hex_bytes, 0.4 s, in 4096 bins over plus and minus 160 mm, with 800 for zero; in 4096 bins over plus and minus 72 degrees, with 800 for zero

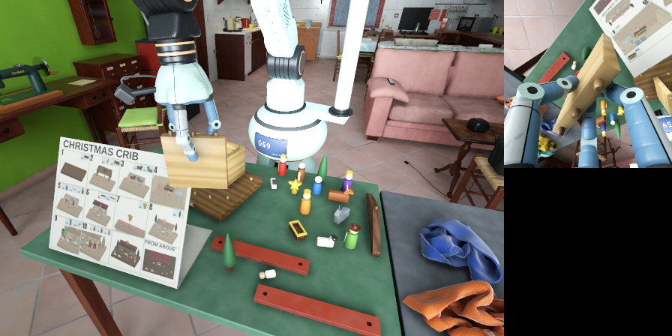R -104 227 421, 8 99 -8, 5 8 100, 10, tips 0 -21 146, 6 6 144, -7 6 144. Base. Camera 559, 0 54 84, 100 0 0

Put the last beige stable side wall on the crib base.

A4AC5F52C7A27F4701FFF800800800800800800800800800800800800
